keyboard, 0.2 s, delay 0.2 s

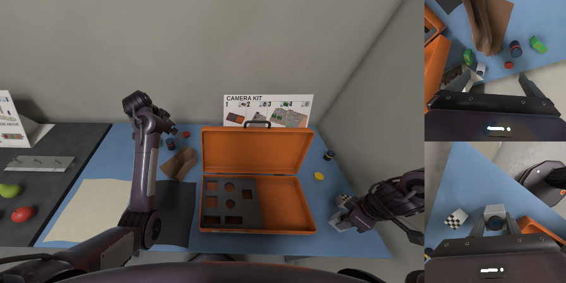R 458 585 143, 0 100 0, -80 0 -60, 43. L -177 466 465, 24 91 35, -81 0 58, 110. Base. Head 0 49. Camera 662, 0 75 66, 100 0 0

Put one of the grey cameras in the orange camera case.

R> a31 r13 w6 q4 x10
